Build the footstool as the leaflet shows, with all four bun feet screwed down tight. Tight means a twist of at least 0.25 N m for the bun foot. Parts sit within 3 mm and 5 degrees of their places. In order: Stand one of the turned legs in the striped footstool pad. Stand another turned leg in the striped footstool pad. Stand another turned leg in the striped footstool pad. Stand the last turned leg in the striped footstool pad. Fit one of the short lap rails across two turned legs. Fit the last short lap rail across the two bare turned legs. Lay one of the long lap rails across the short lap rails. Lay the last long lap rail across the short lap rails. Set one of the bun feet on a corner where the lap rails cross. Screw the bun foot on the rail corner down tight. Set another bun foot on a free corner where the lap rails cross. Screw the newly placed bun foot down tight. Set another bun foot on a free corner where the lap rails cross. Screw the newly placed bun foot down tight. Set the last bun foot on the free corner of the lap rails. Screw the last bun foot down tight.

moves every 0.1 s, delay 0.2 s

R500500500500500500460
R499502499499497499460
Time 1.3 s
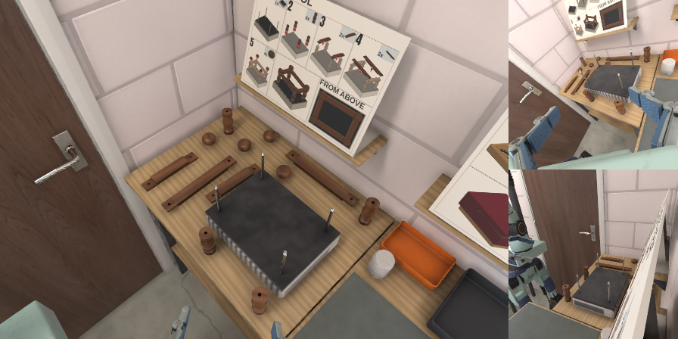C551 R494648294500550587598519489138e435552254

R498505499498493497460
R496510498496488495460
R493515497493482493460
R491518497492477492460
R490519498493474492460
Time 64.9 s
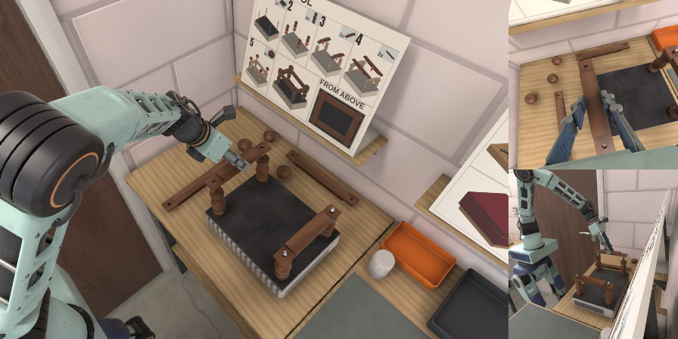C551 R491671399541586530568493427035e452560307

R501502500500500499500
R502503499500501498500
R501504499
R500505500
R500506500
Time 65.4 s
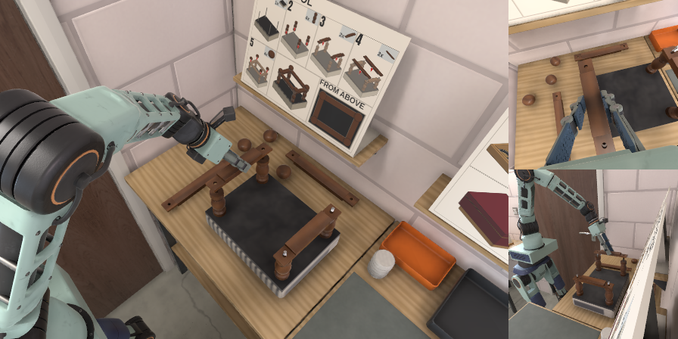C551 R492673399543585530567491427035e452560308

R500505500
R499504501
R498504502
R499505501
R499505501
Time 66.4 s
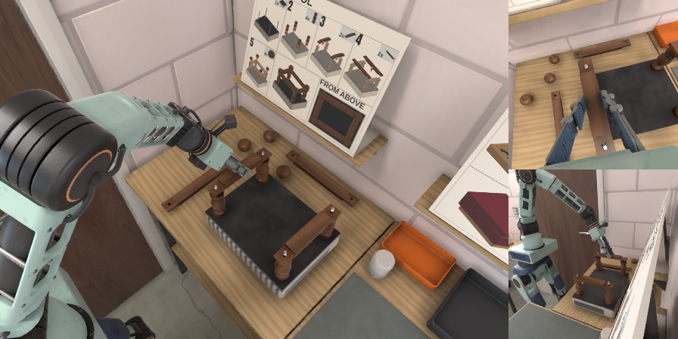C551 R492678399541585532568495427035e454562310

R501505499501500501500
R501505499501500501500
R500504500
hold
hold
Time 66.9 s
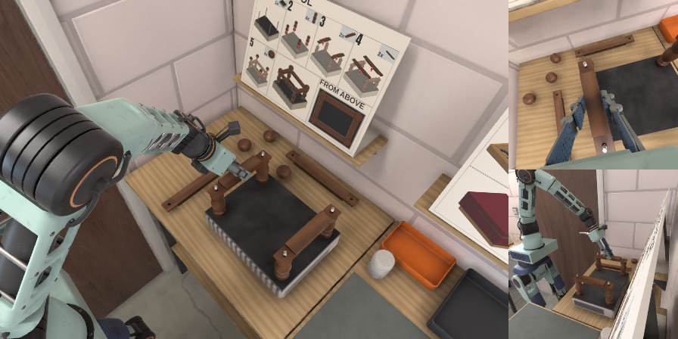C551 R492680398539586535568499427035e456562309

R500500501500500500500
hold
hold
hold
R500501500500500500523
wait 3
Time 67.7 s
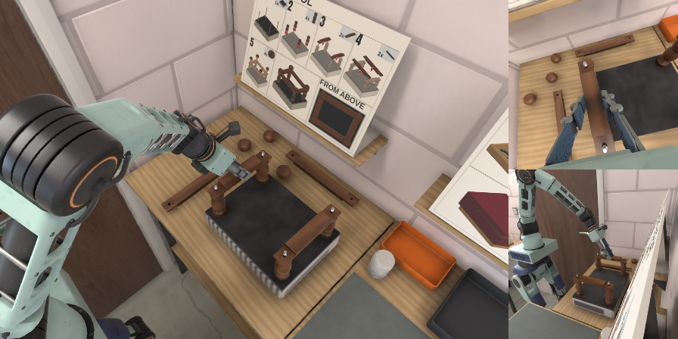C551 R492681398539586535568499426043e456562309

hold
hold
R500499500
R499494498
R496488496
R489479495
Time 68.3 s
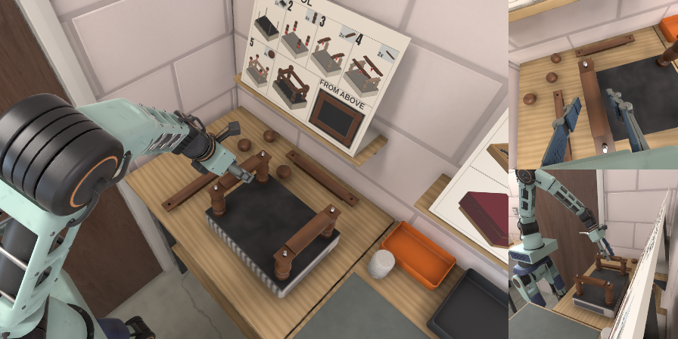C551 R492679398539585535568499427058e455562308

R481471495500500499500
R470480502501500498500
R460498511502499498500
R458516517502499498500
R460527519502499498500e506511531
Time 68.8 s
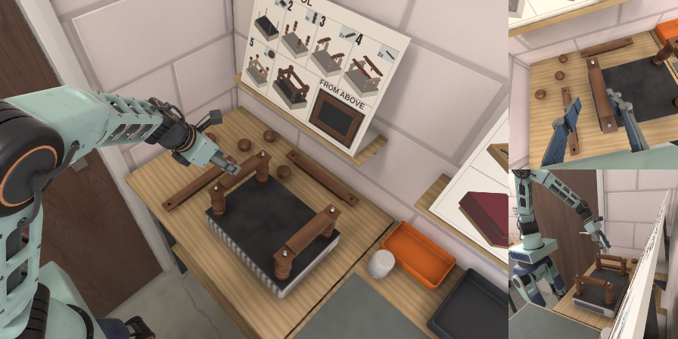C551 R479671399540584536568499427058e443555307

R463534519503499498500e515518536
R467537518503499498500e517524540
R470538516503499498500e516528543
R471541516503499498500e515533545
R477541515502499498500
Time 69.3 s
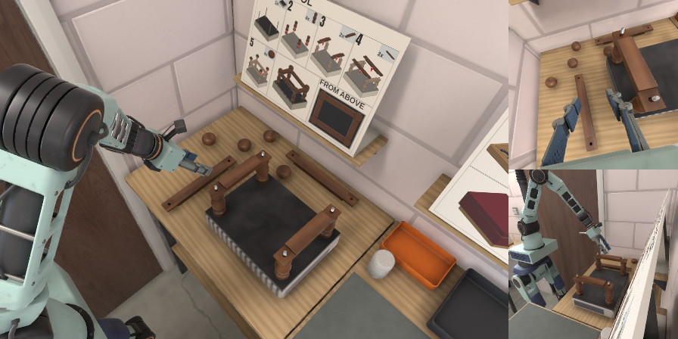C551 R459689409544580541569499428058e450566327

R484539513502499499500
R492530510
R498521506501500500500
R501511504
R501504501
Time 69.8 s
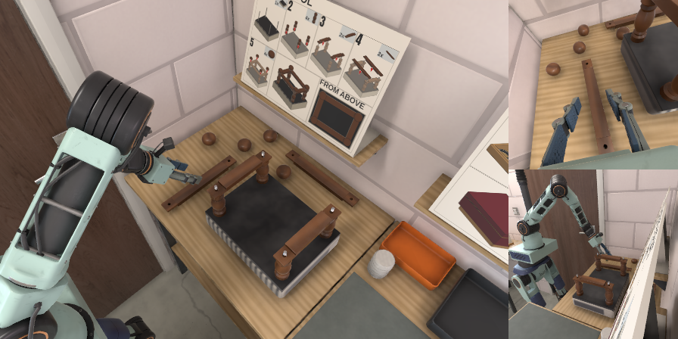C551 R452707415545578543570499428058e454582345

hold
hold
R501505502
R503511504
R505518506
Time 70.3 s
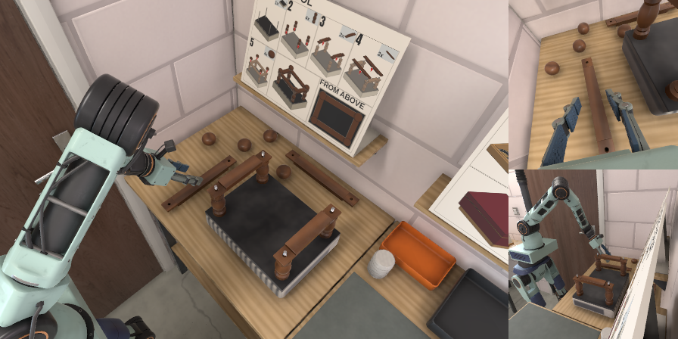C551 R452709416545578543570500428058e455584346

R507522507
R507522507e509522510
R506519506
R505516504
R503512503
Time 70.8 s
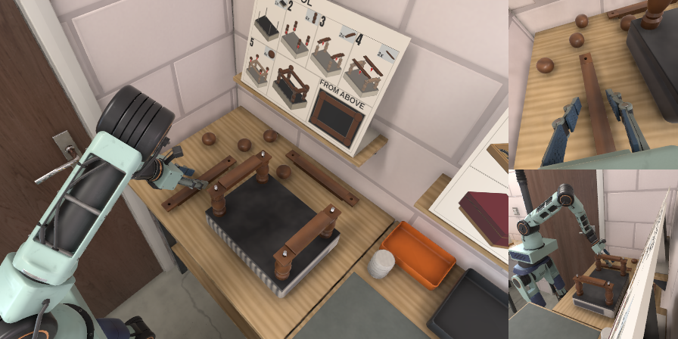C551 R456720420545578543570499428058e459594351

R502506503
R500502501
hold
hold
R500500500500500500460
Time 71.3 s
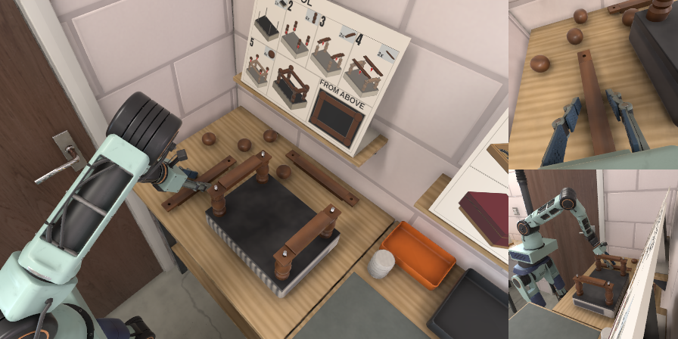C551 R457723420545578543570500428058e459597352

R500500500500500500460
R500500500500500500460
R500500500500500500460
R500500500500500500464
hold
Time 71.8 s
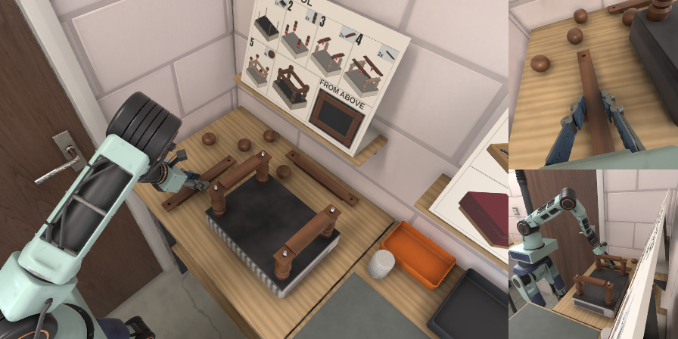C551 R457723420545578543570500428035e459597352

R500499500
R500492500
R501482500500501500500
R502470498500503499500
R503459497501505498500e490470484
R505453493502510497500e487468482
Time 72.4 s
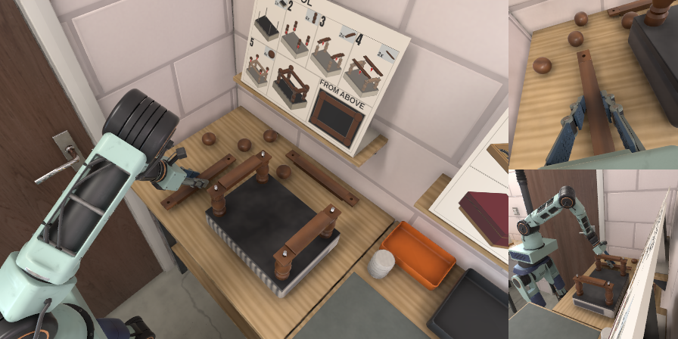C551 R457718420546578543569500428035e457590349

R508449490503515496500e483468483
R510449488503518496500
R513450485502520496500
R515453481502522496500
R517458477502524496500
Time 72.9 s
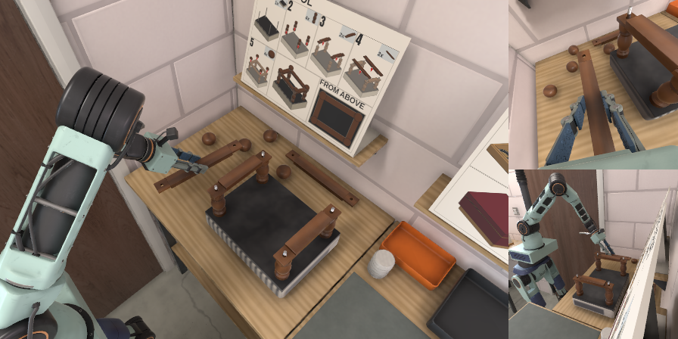C551 R461691415559573534550500413035e448573339

R521464472501527497500e492489489
R525471466500529499500e499493491
R528479462499530501500e502495491
R529485460499530502500e505497491
R530490458500531502500e509499490
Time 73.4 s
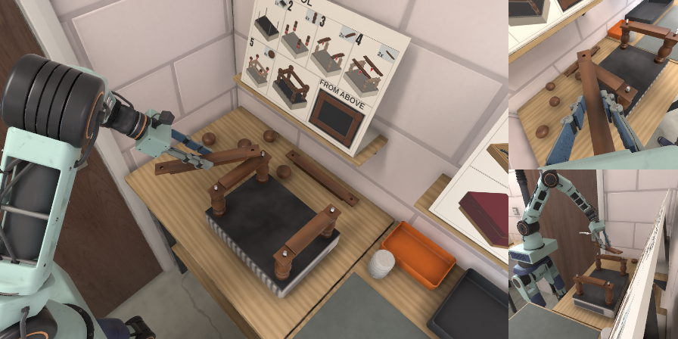C551 R471671400570571503503501400035e444566332

R532493456502531503500
R532496456503530503500
R532498456504529502500
R529502460505525501500
R525505466505520500500
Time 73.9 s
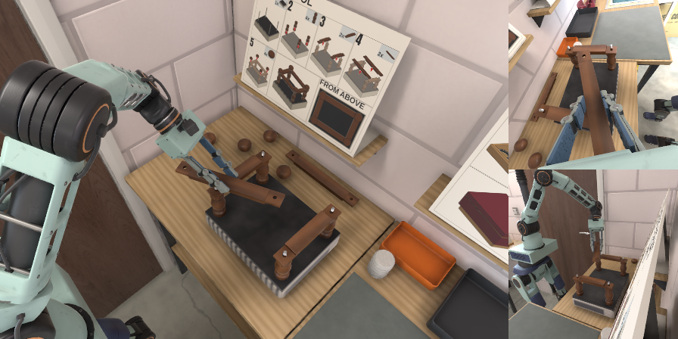C551 R488667376557576468448503414035e449565325

R516510478503513499500
R508513489502507499500e510505499
R503509496
hold
hold
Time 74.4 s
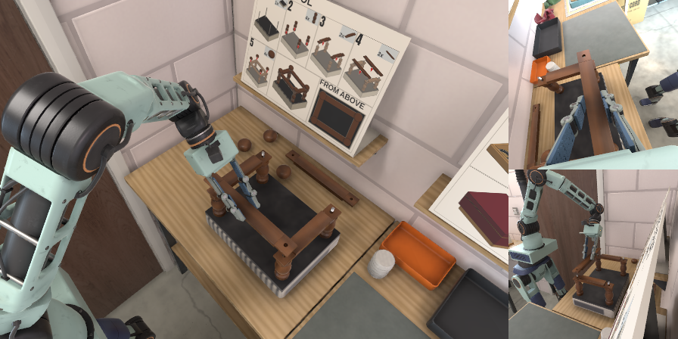C551 R497672363547578459427508432035e454566321

hold
hold
R499502501499500501500
R499503501
R500505501499501501500
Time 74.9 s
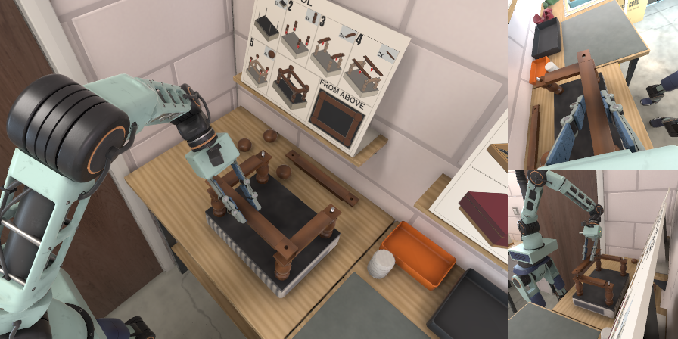C551 R497673363546578458427507432035e454566321

R500505500
R500505500
R500505500
R500505500
R500505500
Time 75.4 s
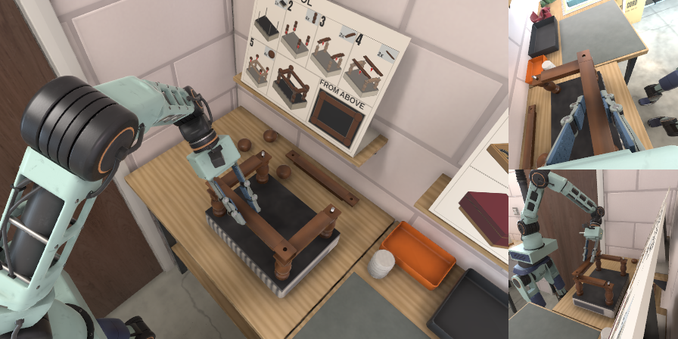C551 R497675363545578458427506432035e456568323

R499505499
R498504499
R498504499
R499505499
R499506499499500502500
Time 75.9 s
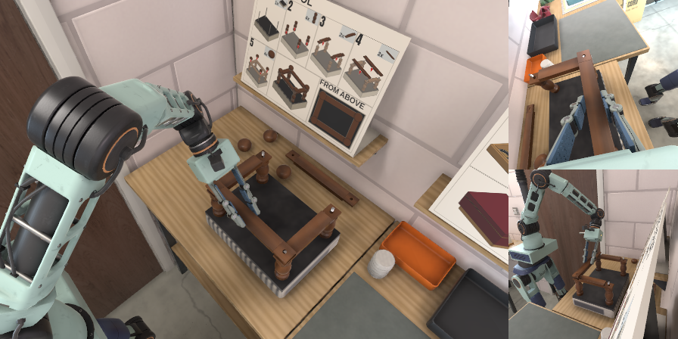C551 R497678363546578458427507432035e456568324

R500505500497500503500
R500506501496500504500
R501508501497500504500
R499500499501500499500
R499500499
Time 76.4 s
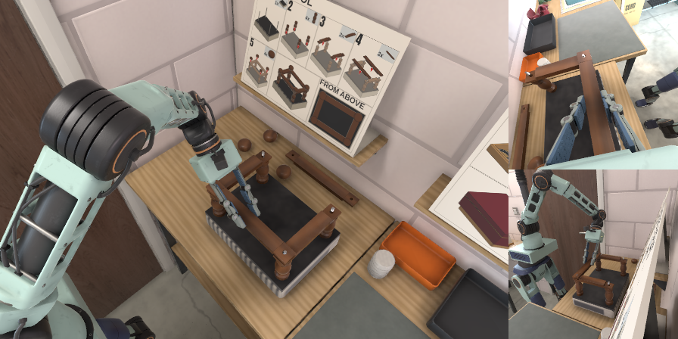C551 R497679363543578454427500432035e458571326

hold
hold
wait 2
R499499499
R500497498502500500500
R500496497502500499500
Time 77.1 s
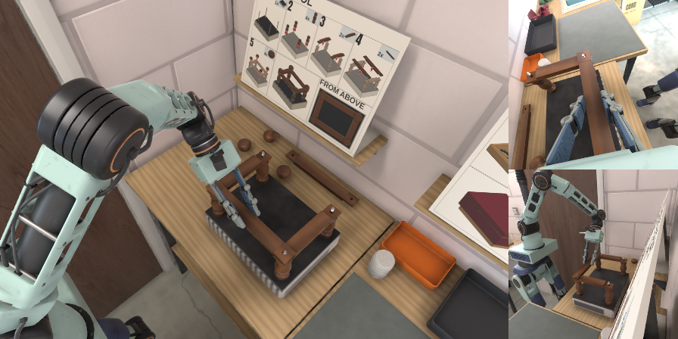C551 R497679363544578456427503432035e457570325

hold
hold
R500501498500500500500
R500504499
R500505499498500501500
R500506499497500503500
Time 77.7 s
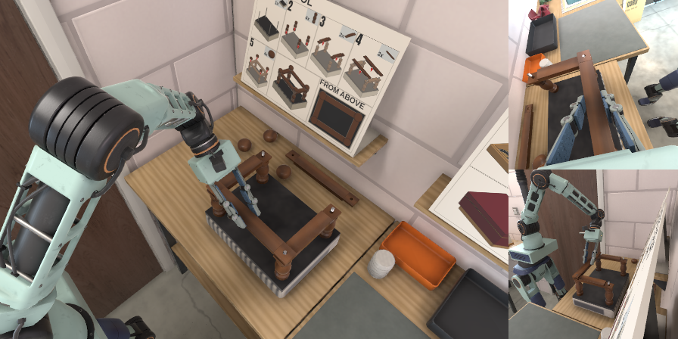C551 R497678362545579458427506432035e457569324

R499508500497500504500
R500500499501500500500
R500500498502500499500
hold
R500500499
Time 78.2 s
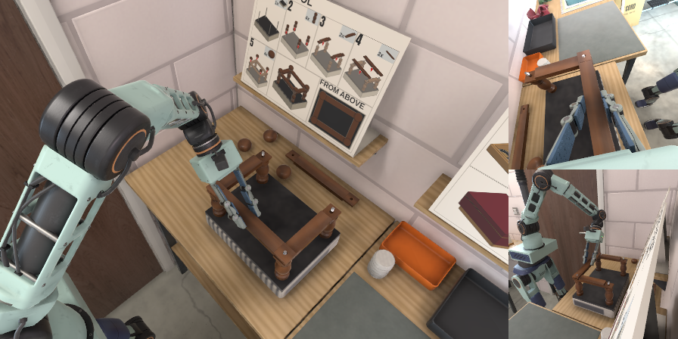C551 R497679363544578456427503432035e457569325

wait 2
R500500498
R499498499
R498496499501500499500
R498495499
R498497499501501499500
R499501499
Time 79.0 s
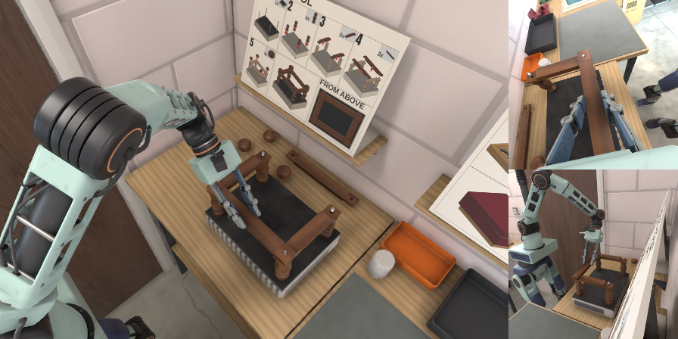C551 R497678363545578457427505432035e456568324

R499503499
R499505500498501502500
R499506500497501503500
R500506499497500503500
R500505498497500503500
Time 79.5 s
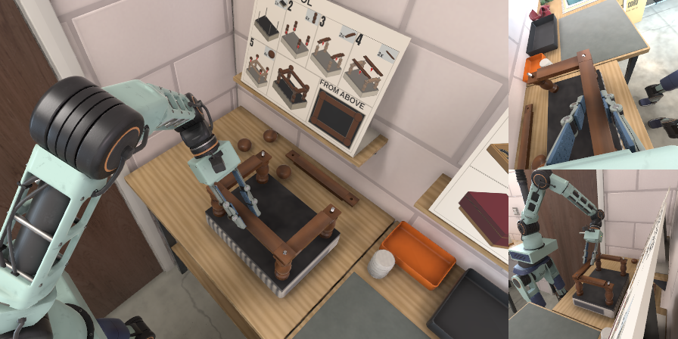C551 R497679363544578456427503432035e457570326

R500504498498500503500
hold
hold
R500500500500500500500
hold
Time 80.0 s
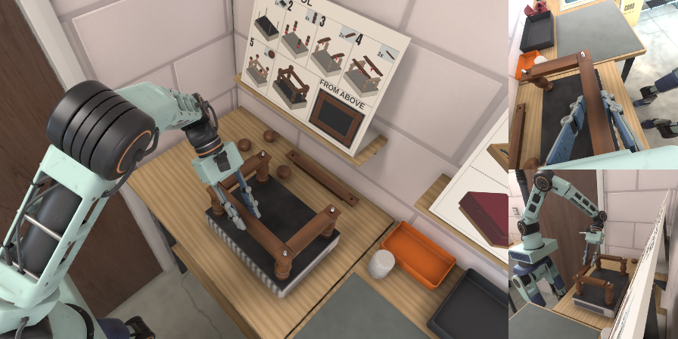C551 R497681363542578454427500432035e459572326

hold
hold
R500500500500500500520
hold
hold
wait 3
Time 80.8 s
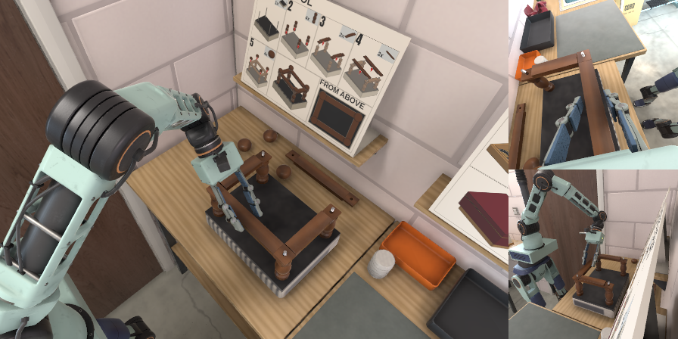C551 R497681363542578454427500432055e459571326

R500499500
R498493502499500501500
R496485504
R494473508499500499500
R495461511
R505454511498500497500
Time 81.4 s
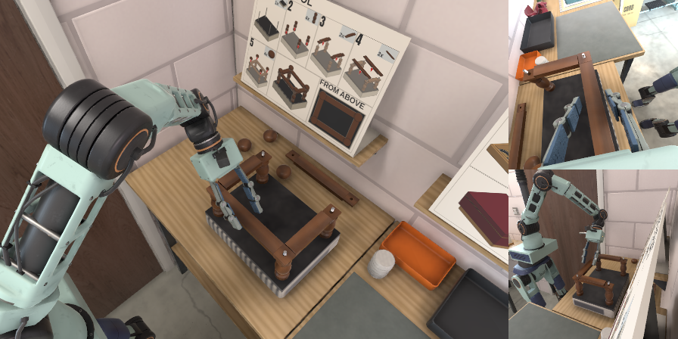C551 R496676364541578454427498432055e456569326

R517452508496500496500
R527454505495499494500
R533457503495498492500e499499499
R534462502496497492500e501500498
R533467501497496492500e500499498
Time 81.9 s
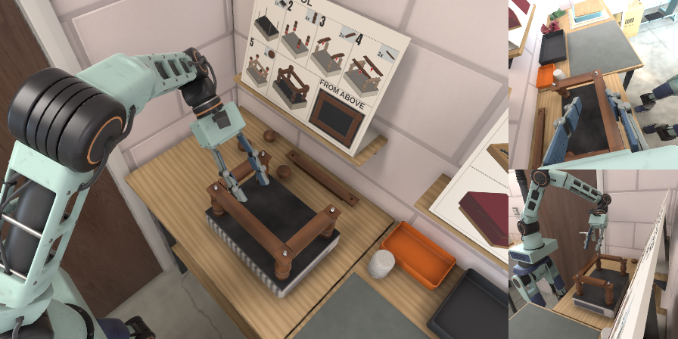C551 R504651368548572450428500431055e452566325

R526475500497497493500
R517483499498498495500
R509492500
R503498500
hold
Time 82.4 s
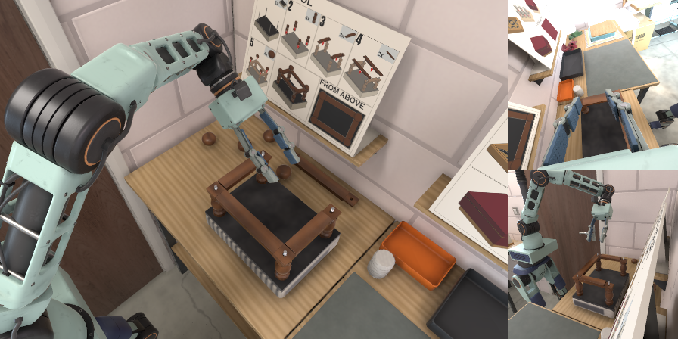C551 R517637369557564449431504428055e452565324

hold
hold
B502504500
B507510500
B512517500
B515523500
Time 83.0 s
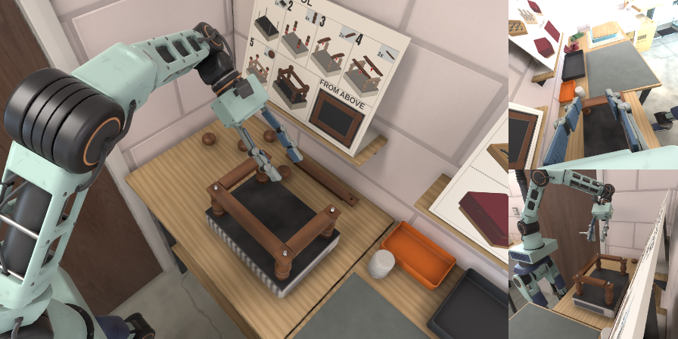C551 R517637369558564450431505427055e451566326

B518528500
B520532500
B522533500
B522533500
B521531500
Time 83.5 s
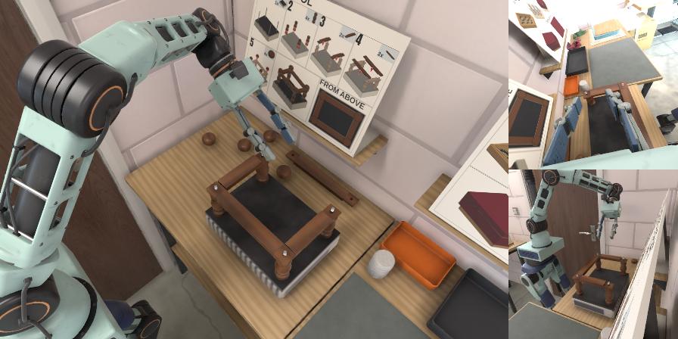C551 R514637387558564450431505427055e448566344

B518528500
B515523500
B511517500
B506510500
hold
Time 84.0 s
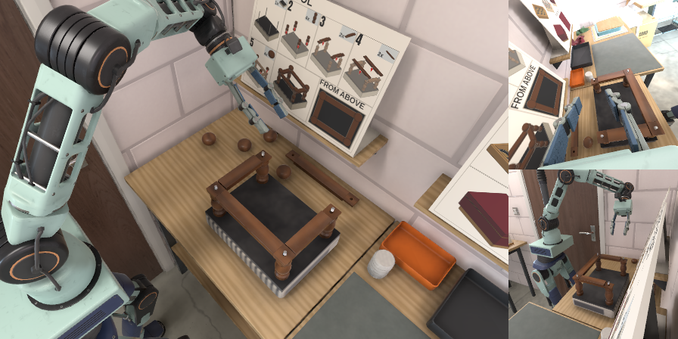C551 R511637406558564449431505427055e446566361

hold
hold
hold
hold
hold
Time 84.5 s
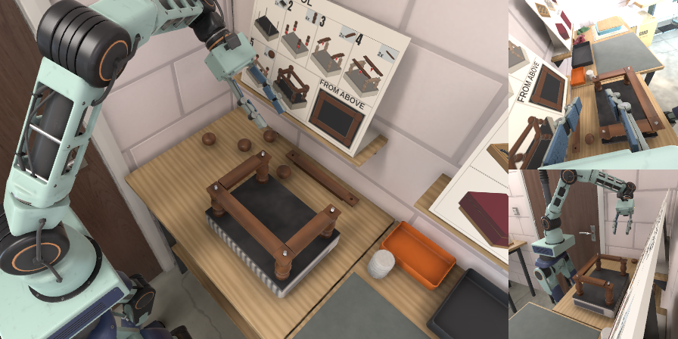C551 R511637406558564449431505427055e445566362

R500504500e500504500
R500511500e500511500
R500518500e500518500
R500523500e500521500
R500525500e501522501
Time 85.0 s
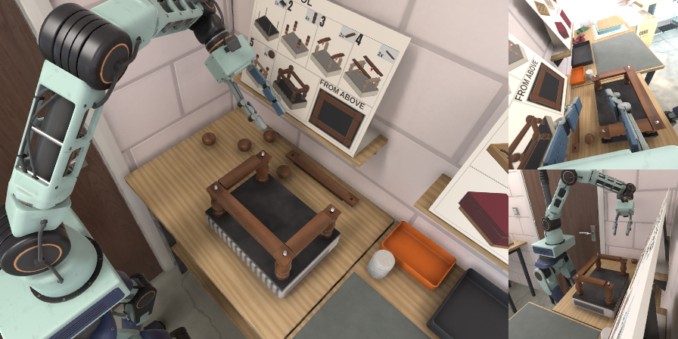C551 R511640407558564450431505427055e445570362

R500524500e501521501
R500522500e500520500
R500520500e500520500
R500519500e500520500
R501519500e500520500
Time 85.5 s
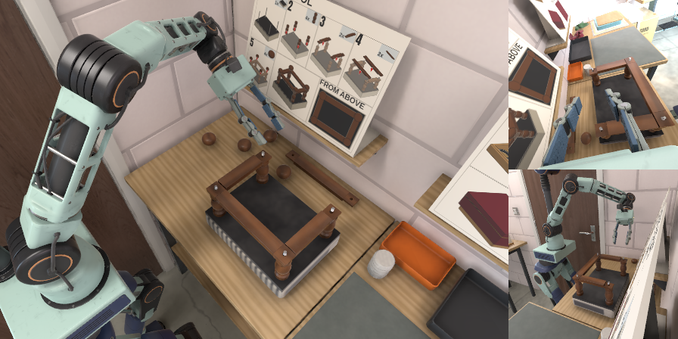C551 R511653407558564449431505427055e446582363

R500520500e500520500
R500520500e500520500
R500519500e500520500
R500519500e500520500
R500516500e499519499
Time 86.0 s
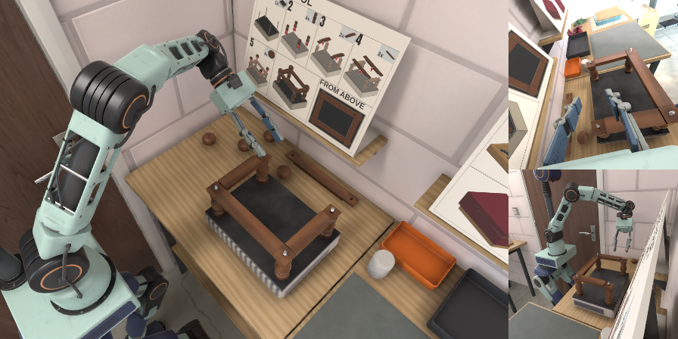C551 R511664407558564449431505427055e446593363

R500510500e498515499
hold
hold
hold
hold
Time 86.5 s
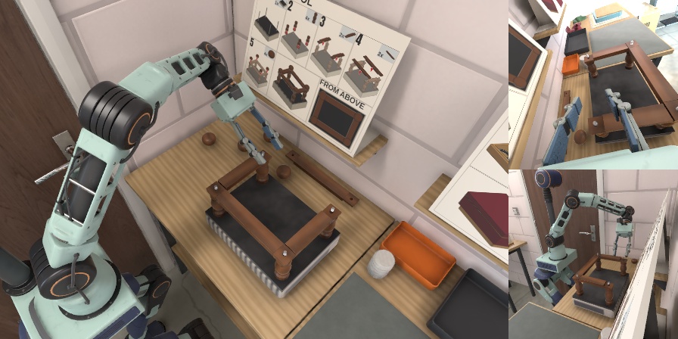C551 R511670407558564450431505427055e445599362

hold
R497503507499500499497
R494505516498499499500
R491510527496499498500
R490513533494499496500
